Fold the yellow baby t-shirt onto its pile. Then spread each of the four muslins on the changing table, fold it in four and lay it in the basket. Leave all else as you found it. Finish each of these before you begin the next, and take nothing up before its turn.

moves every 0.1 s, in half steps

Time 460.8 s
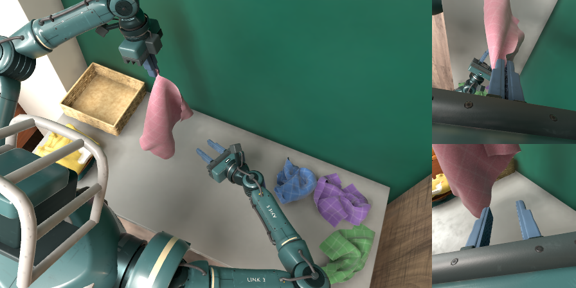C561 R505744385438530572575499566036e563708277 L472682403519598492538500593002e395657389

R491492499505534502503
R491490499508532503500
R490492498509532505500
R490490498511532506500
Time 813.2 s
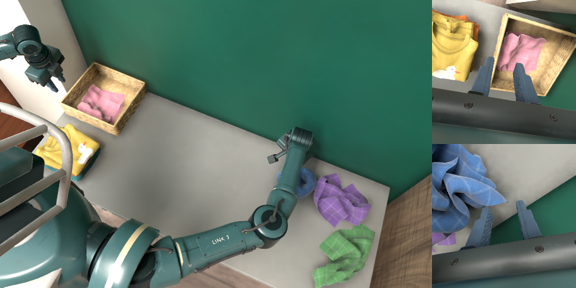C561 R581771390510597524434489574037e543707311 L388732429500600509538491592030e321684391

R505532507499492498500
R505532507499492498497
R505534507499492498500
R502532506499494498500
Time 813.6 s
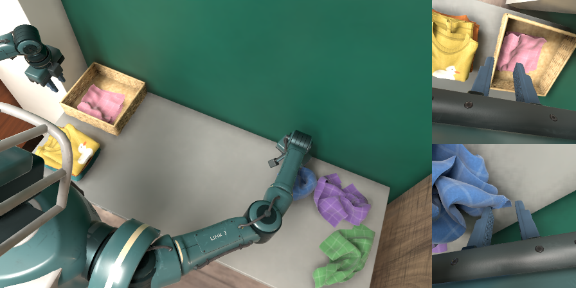C561 R582779392509597524429490570034e540710315 L388732429500600509538491592030e321684391

R502520504
R501506502
hold
hold
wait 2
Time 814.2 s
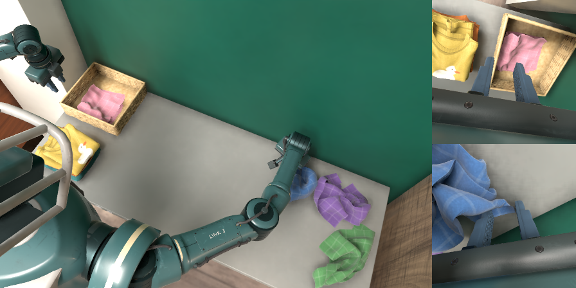C561 R582781392510597524428491569034e539712316 L388732429500600509538491592030e321684391

R500500500500500500492
R499502498500500500485
hold
R499502498
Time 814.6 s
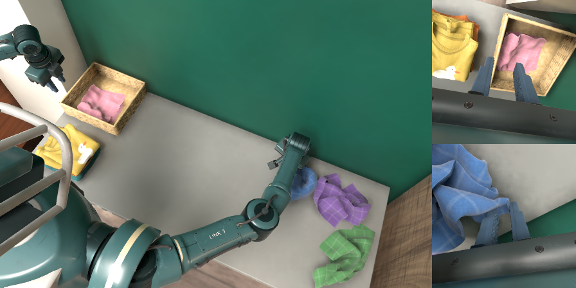C561 R582781392510597524428491569019e540712316 L388732429500600509538491592030e321684391

hold
hold
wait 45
R500500500500500500492
hold
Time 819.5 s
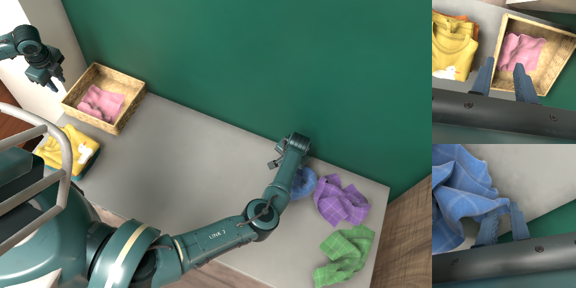C561 R582781392510597524428491569014e540712316 L388732429500600509538491592030e321684391

R499502498
hold
hold
R500500500
R500500500500500500497
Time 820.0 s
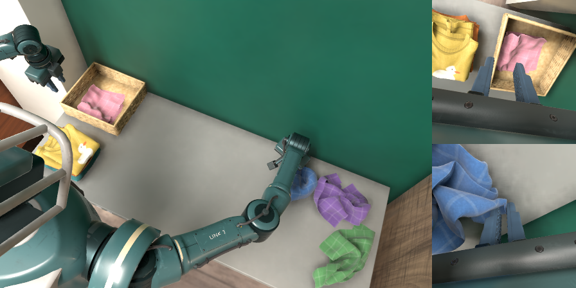C561 R581782392510597524428491569011e540712315 L388732429500600509538491592030e321684391

R500500500500500500505
R500500500500500500504
hold
R499500498500500500497
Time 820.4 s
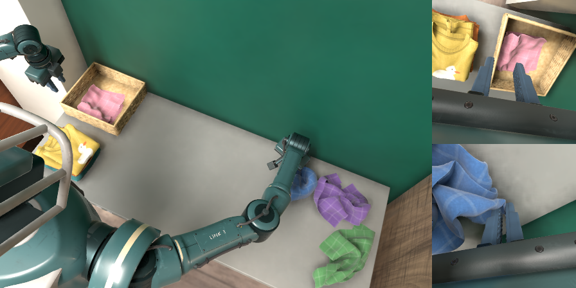C561 R581782392510597524428491569008e540712315 L388732429500600509538491592030e321684391

hold
R500502500
R500502500500500500504
R500502500500500500495
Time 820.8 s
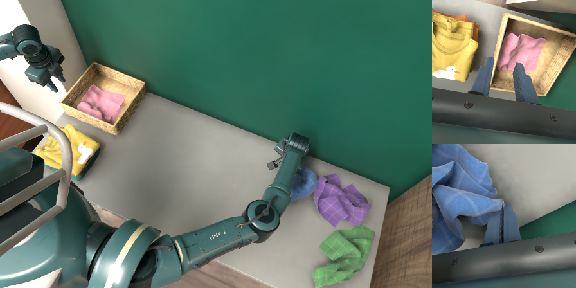C561 R581782392510597524428491569003e540712315 L388732429500600509538491592030e321684391

hold
hold
hold
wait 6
R497484497499504503500 L502500499
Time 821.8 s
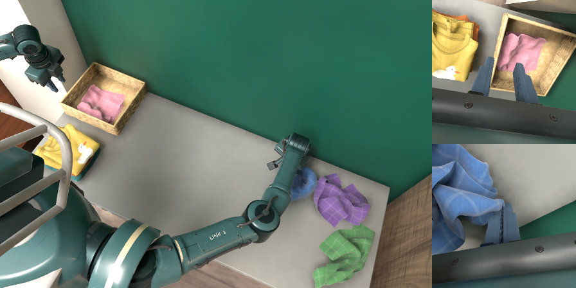C561 R581781391510597523428491569002e540712315 L388732429500600509538491592030e321684391

R496464495497508503500 L506498498499498498500
R495452493497512503500 L509496496500496496500
R493450494498514505500 L510496493501496493500
R492448492498516505500 L512498493501496491500
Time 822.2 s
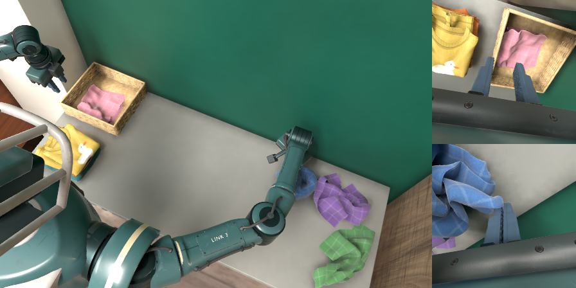C561 R580771390509597521435489576002e542708312 L390732428504599510535489593030e321684391

R491444493498516505500 L515498494500496489500
R490440491500516504500 L516496491500494489500
R487438490500518504500 L519496490500494489500
R485434491500520504500 L521498489501496487500
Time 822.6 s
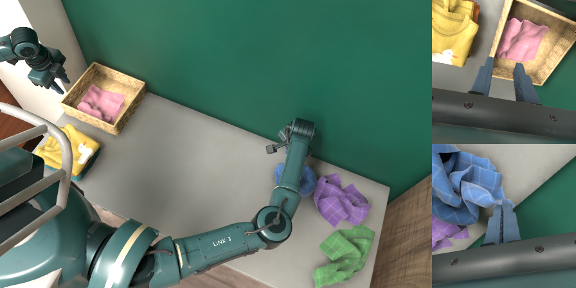C561 R577758388508598519446488583002e544702308 L394731426512599510530487594030e320685390

R481428491502522504500 L525498487501494482500
R476422489502524506500 L528498484500494480500
R471416488502528506500 L534496479502494480500
R467414488502530506500 L540496477502492475500
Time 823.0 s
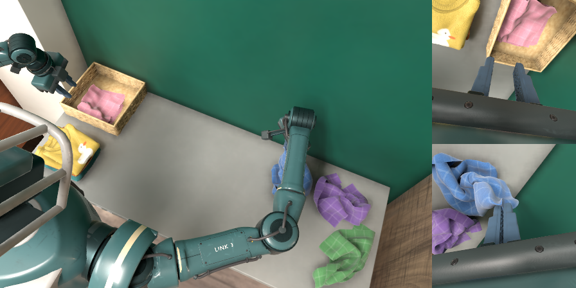C561 R572740386509598519464485592002e546696304 L401730422526596513523481595030e318686389

R463412490502530506500 L542498476502492473500
R459410489503530507500 L544498475501492471500e486504488
R459412489501530508500e499464494 L546498474501492471500
R457418492501528506500 L548498471500492470500
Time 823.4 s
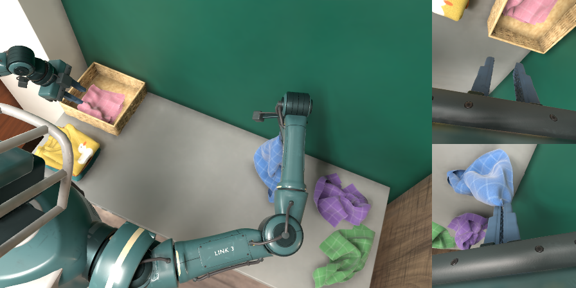C561 R563721383508598519486482597002e547690301 L411730417544588516512476596030e315688387

R456422495502524506500 L548498471500492470500
R454430498502522506500 L548500471498492470500
R451432501502522506500 L553500467497492468500
R443434505502522506500 L558502462496492465500
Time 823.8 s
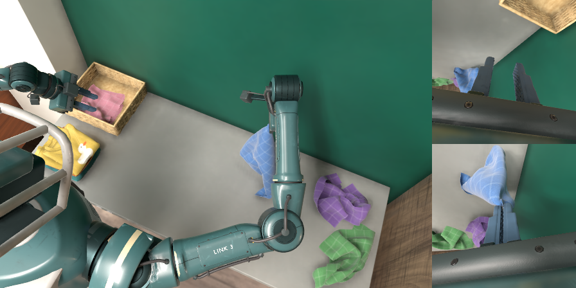C561 R552706383508598520503480598002e546684303 L422730410563576519500476597030e314690386

R438434507505522507500 L560502462493492464500
R436438508506520508500 L563502458493492464500
R433440511506518508500e487464516 L565500457493492464500
R433446511503518507500e485458515 L563500458491494465500
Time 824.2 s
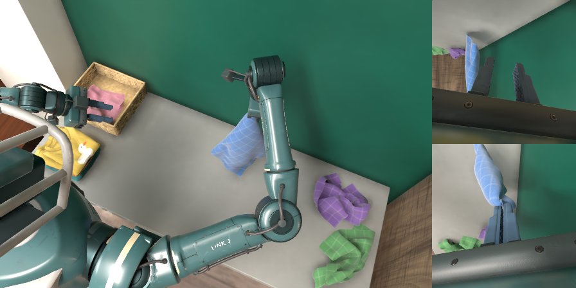C561 R538692384505597522519477595002e544677307 L436730401579557520489482598030e317696388

R434450513505516507500e483456516 L557502461492494466500
R438458513505514507500e484460513 L554502464491496469500
R444466511503512507500e485470515 L548500469493496473500
R446472512503510507500 L541502474494496476500
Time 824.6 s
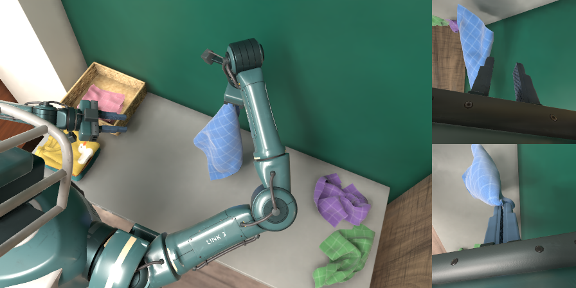C561 R525684387503597524530476592002e540669310 L447731393589540520482491598030e323706392

R449478513504508505500 L538502477496496480500
R453480511503506503500e486476513 L535502481497496482500e529552503
R455482511502506504500e484470509 L533504481495496483500
R455484512502506504500e483476511 L530504483496498484500
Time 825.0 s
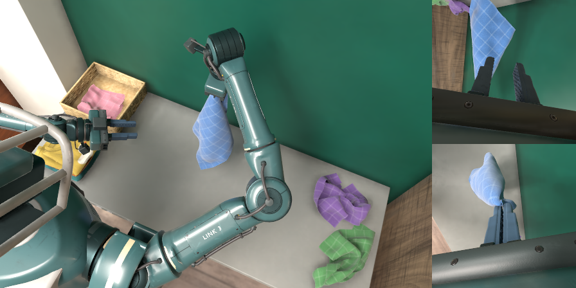C561 R514679389502596526535475590002e537664313 L455732389594529521479497598030e330718392

R456486514502504504500 L528506484498498486500
R458490514502504504500 L524506485497498488500
R463494511503502503500 L519504490498498490500
R479498507 L513504495
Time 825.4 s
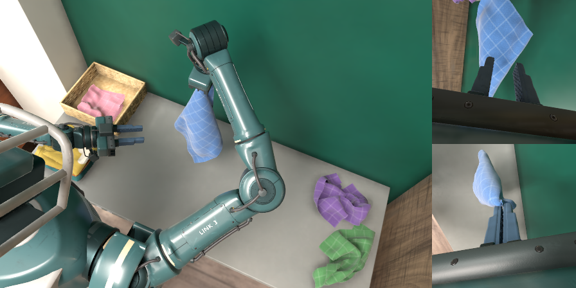C561 R506678392500596528537474589002e534661317 L460733386595521522478500597030e335728390

R493500503 L506502498499500498500
hold
hold
hold
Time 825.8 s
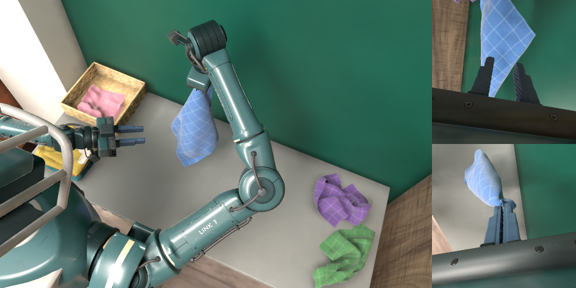C561 R505678392500596528537474589002e533661318 L460733386595521522478500597030e335729390

hold
R500500500500502500500
hold
hold
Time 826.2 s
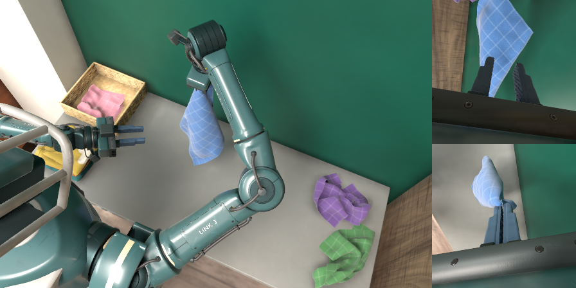C561 R505678392500596528538474589002e533661318 L460733386595521522478500598030e335729390

hold
hold
hold
hold
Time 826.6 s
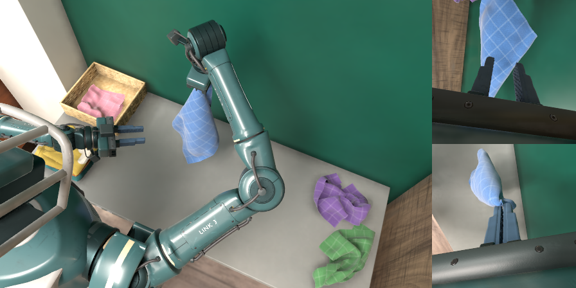C561 R505678392500596528538474589002e533661318 L460733386595521522478500597030e335729390

hold
hold
hold
hold
